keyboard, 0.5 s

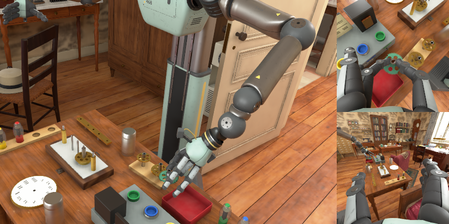R -534 433 1332, 35 7 -93, -93 -8 -35, 126, tips 0 -75 145, 23 74 147, 0 74 147, -23 74 147. L 77 669 755, -65 76 -3, 0 3 100, 7, tips 0 14 144, 23 -88 141, 0 -11 147, -23 -79 145. Base. Camera 791, 5 52 85, 99 -10 0

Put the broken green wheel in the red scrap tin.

L> d57 f12 s26 q6 j1 x7
